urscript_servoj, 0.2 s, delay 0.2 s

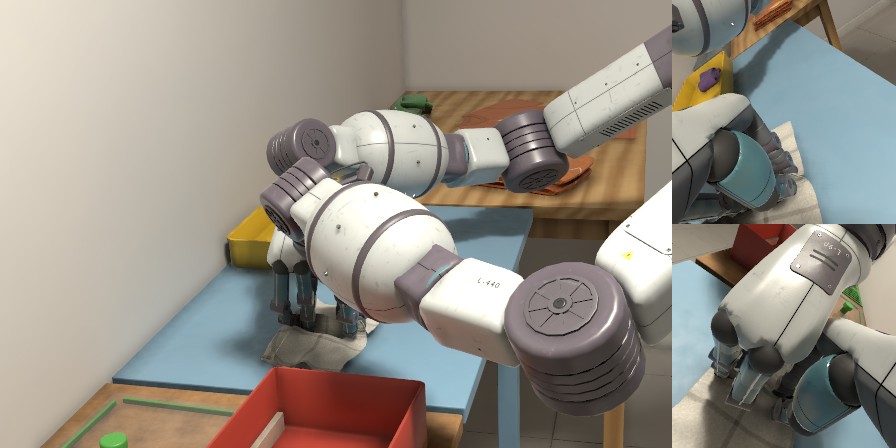R joints 77 22 -48 82 74 -76 -42, 772 21 29, 0 1 -100, 12 99 1, 0, tips 22 45 153, 30 62 155, 5 56 152. L joints 80 33 -59 92 88 -75 -51, 699 32 30, -1 0 -100, 13 99 0, 0, tips 21 -46 153, 31 -63 155, 4 -61 154. Torso joints 438. Base. Camera 490 1359 645, 16 -93 -33, -99 -14 -6
servoj([1.3458, 0.3801, -0.8452, 1.4354, 1.2907, -1.3247, -0.7360]) # right
rq_move(255) # right
set_thumb([0.022, 0.045, 0.153]) # right
set_index([0.030, 0.062, 0.155]) # right
set_middle([0.005, 0.056, 0.152]) # right
servoj([1.4003, 0.5796, -1.0238, 1.6015, 1.5427, -1.3034, -0.8963]) # left
rq_move(255) # left
set_thumb([0.021, -0.046, 0.153]) # left
set_index([0.031, -0.063, 0.155]) # left
set_middle([0.004, -0.061, 0.154]) # left
set_torso([0.438])
set_base([0.000, 0.000, 0.0000])

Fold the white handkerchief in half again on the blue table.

servoj([1.4063, 0.3645, -0.8291, 1.4660, 1.3042, -1.3859, -0.6687]) # right
set_thumb([0.026, 0.082, 0.137]) # right
set_index([0.028, 0.037, 0.142]) # right
set_middle([0.006, 0.050, 0.148]) # right
servoj([1.4522, 0.6030, -0.9841, 1.6420, 1.5848, -1.3706, -0.8500]) # left
set_thumb([0.026, -0.082, 0.136]) # left
set_index([0.028, -0.037, 0.142]) # left
set_middle([0.007, -0.050, 0.148]) # left
set_base([0.000, 0.000, -0.0006])
